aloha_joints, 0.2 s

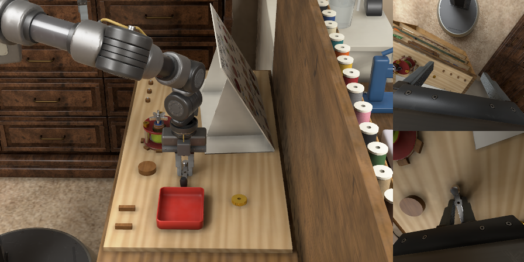R joints 89 44 -123 92 -56 -2 -118, 507 -378 888, 0 0 -100, 97 -24 0, 17. L joints 112 8 -87 142 -76 18 -134, 307 77 1149, 0 0 -100, 0 100 0, 110. Torso joints 844. Base. Camera 243 -1721 1912, 18 82 -55, 98 -22 -1
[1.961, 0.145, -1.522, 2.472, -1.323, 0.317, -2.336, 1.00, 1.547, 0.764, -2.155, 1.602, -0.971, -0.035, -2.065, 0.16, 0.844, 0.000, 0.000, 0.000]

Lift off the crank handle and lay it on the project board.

[1.961, 0.145, -1.522, 2.471, -1.323, 0.317, -2.336, 1.00, 1.546, 0.768, -2.154, 1.603, -0.967, -0.036, -2.068, 0.26, 0.844, 0.000, 0.000, 0.000]
